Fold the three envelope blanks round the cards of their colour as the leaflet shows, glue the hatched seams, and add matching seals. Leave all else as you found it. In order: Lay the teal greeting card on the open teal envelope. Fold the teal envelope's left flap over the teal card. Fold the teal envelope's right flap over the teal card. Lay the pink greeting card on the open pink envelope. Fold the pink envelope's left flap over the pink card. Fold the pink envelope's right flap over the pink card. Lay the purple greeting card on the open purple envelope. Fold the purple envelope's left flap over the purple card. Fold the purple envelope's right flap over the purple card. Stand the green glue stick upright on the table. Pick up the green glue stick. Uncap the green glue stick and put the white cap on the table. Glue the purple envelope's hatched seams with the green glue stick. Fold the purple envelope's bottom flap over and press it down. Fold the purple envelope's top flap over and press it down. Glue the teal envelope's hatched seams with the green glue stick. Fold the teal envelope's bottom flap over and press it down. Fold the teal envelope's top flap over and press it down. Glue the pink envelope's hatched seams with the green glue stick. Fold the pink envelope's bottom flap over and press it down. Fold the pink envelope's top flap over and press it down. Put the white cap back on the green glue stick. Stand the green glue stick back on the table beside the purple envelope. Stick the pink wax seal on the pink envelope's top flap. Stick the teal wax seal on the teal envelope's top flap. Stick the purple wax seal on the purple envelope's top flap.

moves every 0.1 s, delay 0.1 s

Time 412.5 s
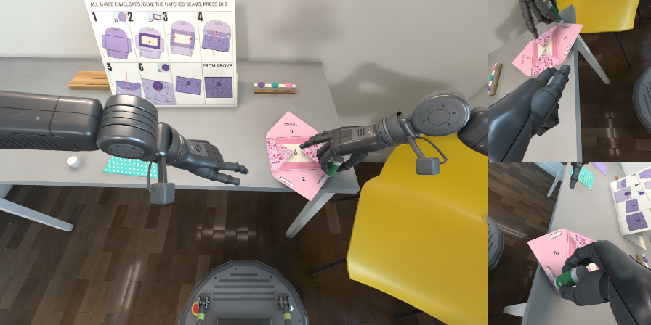C558 R558611316503600497404503528016t514536625i524568625m505568624r482638605l464619590e632555256 L477607302484599493410483459000t556396574i527358597m505460564r490463559l471464555e387538285 E500549

R476494539e480500540
R477497541e476499541
R477497542
R478498541
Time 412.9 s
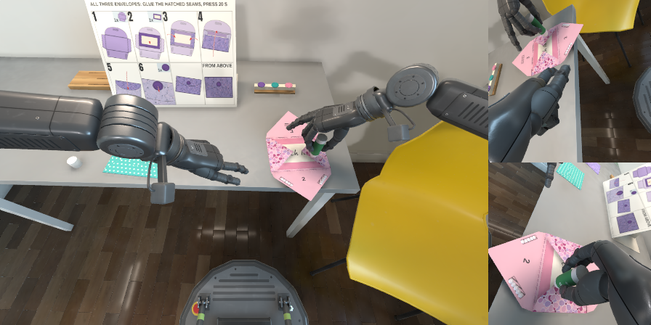C558 R549608331503600497404504528016t514536625i524568625m505568624r482638605l464619590e624555272 L477607302484599493410483459000t556396574i527358597m505460564r490463559l471464555e387538285 E500549

R479499541
R480500542
R481501543e465502531
R484501540e466501527
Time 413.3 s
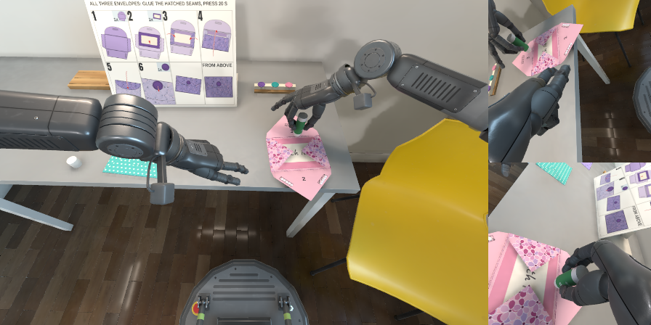C558 R540608350503600497404503528016t514536625i524568625m505568624r482638605l464619590e611557287 L477607302484599494410483459000t556396574i527358597m505460564r490463559l471464555e387538284 E500549

R490500525e478501516
hold
hold
hold
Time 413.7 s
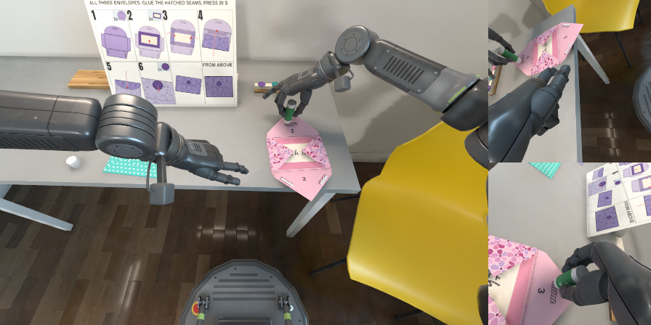C558 R536609361503600497404504528016t514536625i524568625m505568624r482638605l464619590e602557294 L478607301484599493410483459000t556396574i527358597m505460564r490463559l471464555e387538284 E500549

R500499499
hold
R499499500
hold
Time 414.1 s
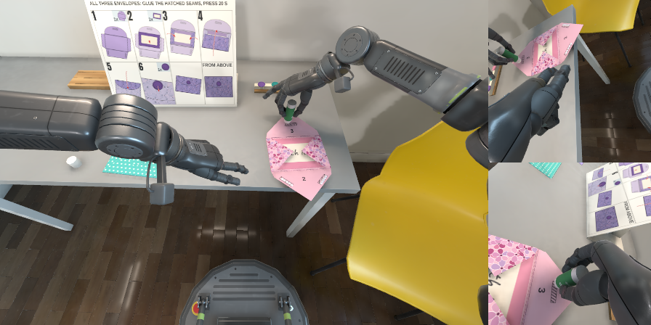C558 R536609361503600497404503528016t514536625i524568625m505568624r482638605l464619590e602557294 L478607301484599493410483459000t556396574i527358597m505460564r490463559l471464555e387538284 E500549

hold
hold
R499505498
R499511497
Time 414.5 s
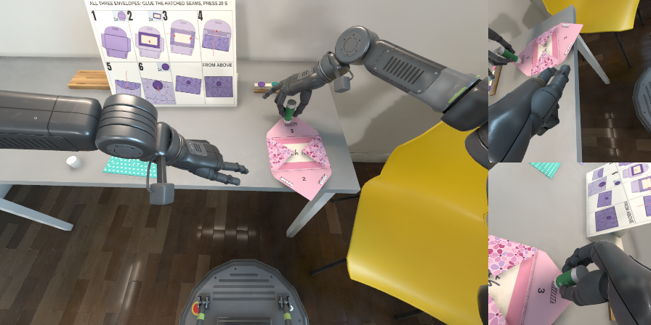C558 R536609361503600497404503528016t514536625i524568625m505568624r482638605l464619590e601557294 L478607301484599493410483459000t556396574i527358597m505460564r490463559l471464555e387538284 E500549

R499508498
R501502499
R506499499
R511499499
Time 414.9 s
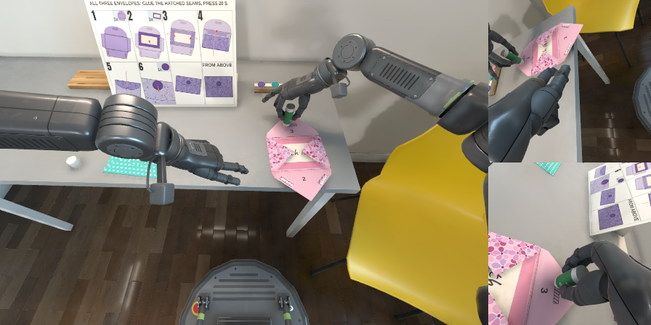C558 R536612361503600497404503528016t514536625i524568625m505568624r482638605l464619590e602558294 L478607301484599493410483459000t556396574i527358597m505460564r490463559l471464555e387538284 E500549

R513499500500501501500
R513499500
R513498500500500500500
R512498500
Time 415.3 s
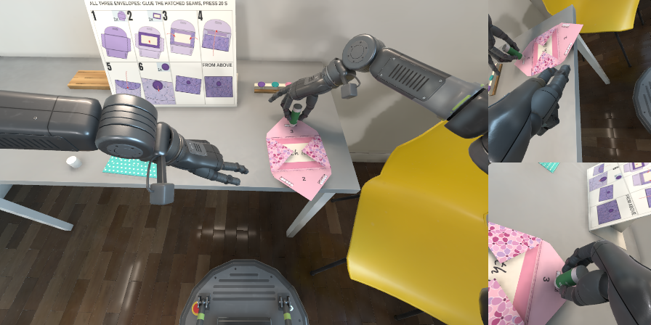C558 R541612361502600497404503529016t514536625i524568625m505568624r482638605l464619590e604559292 L478607301484599493410483459000t556396574i527358597m505460564r490463559l471464555e387538284 E500549

R508499500
R503498499 L503500498
R500493499 L521505492
R501487498500499499500 L540511486
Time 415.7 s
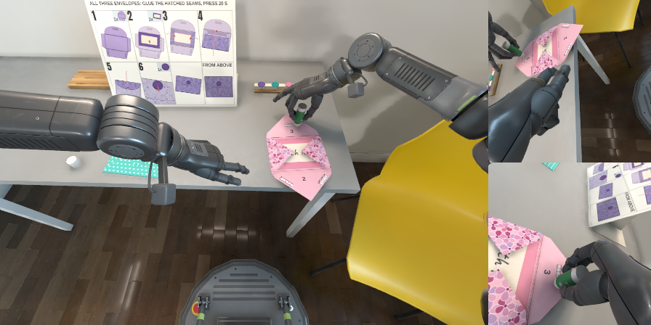C558 R544612361502600497404503529016t514536625i524568625m505568624r482638605l464619590e605559292 L479607301484599493410483459000t556396574i527358597m505460564r490463559l471464555e388538285 E500549

R510487493499497493500e502486499 L549514483500501500500
R519489487499494487500e503481499 L550514483500501500500
R522489484499493484500 L550513482
R521490483499493484500 L546512483
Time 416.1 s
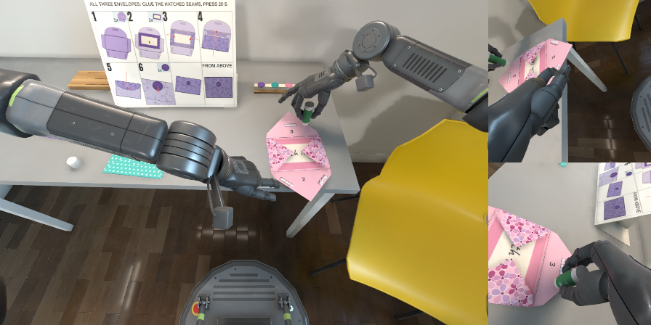C558 R550608358515599497404516523016t514536625i524568625m505568624r482638605l464619590e606554291 L500614294484598493410482460000t556396574i527358597m505460564r490463559l471464555e407541299 E500549

R521492483498492484500 L528508489e532507513
R522493483498492483500 L509502496
R521496483498492483500 L499499499500501499500
R520498483499493483500
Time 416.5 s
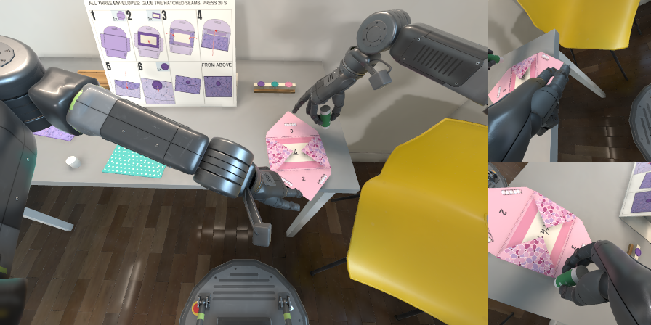C558 R560604350539592498409539511016t514536625i524568625m505568624r482638605l464619590e608548289 L510616291484598493410482460000t556396574i527358597m505460564r490463559l471464555e422544305 E500549

R521501483499493483500
R523503483498492483500e503493497 L500499499
R522504483498492484500e503494497
R520504484498493485500e503496497
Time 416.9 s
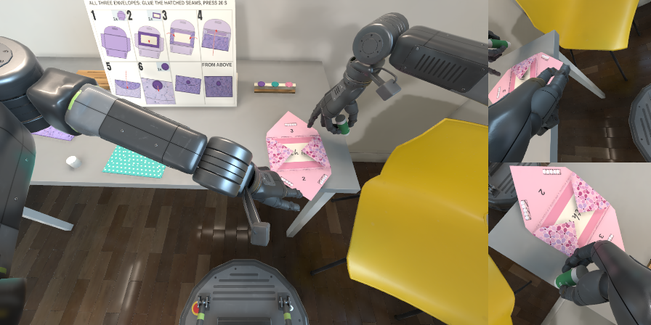C558 R571605344560580502420561500016t514536625i524568625m505568624r482638605l464619590e610545288 L510616290484598493410483461000t556396574i527358597m505460564r490463559l471464555e422544305 E500549

R512501490499496490500e501496498
R503499496
hold
R499500499
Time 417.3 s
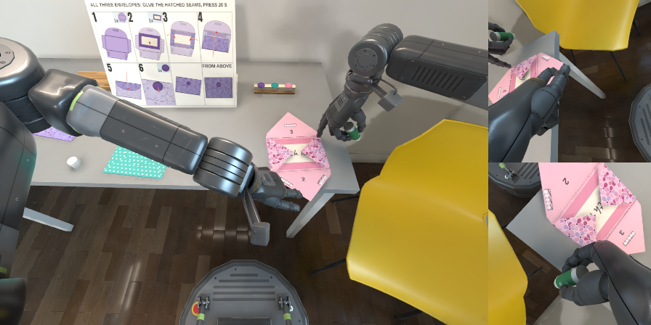C558 R576606341569572504428569496016t514536625i524568625m505568624r482638605l464619590e611544287 L510617291484598493410483461000t556396574i527358597m505460564r490463559l471464555e422544305 E500549

R499500500 L499500500
R499507500 L498506501500500502500
R499513500 L498513501499499503500
R499510500 L499516501
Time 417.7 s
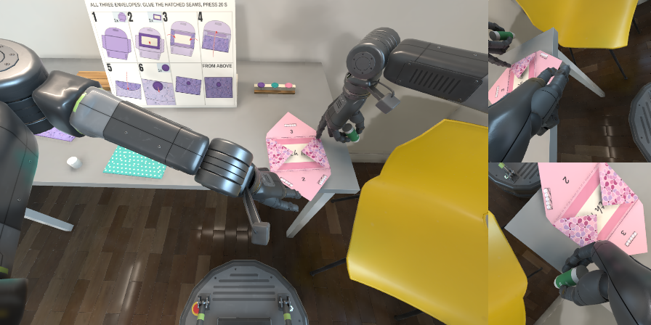C558 R576609341569572504428569496016t514536625i524568625m505568624r482638605l464619590e611545287 L510619291482598493410481461000t556396574i527358597m505460564r490463559l471464555e422545306 E500549

L501514501
Rt503520493 L503508503
Rr499502498 L505502506
L506499507
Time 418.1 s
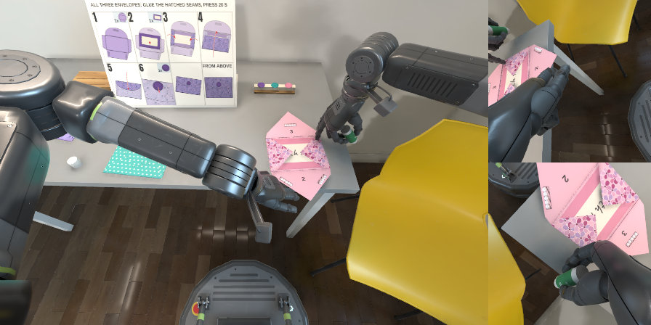C558 R576610342568573505427568496016t514536625i524568625m505568624r484636606l464619590e611546287 L511624293481598492410480460000t556396574i527358597m505460564r490463559l471464555e424549307 E500549

Rt502520493r498503497 L505499506
L503499503
L501498501
L500492502
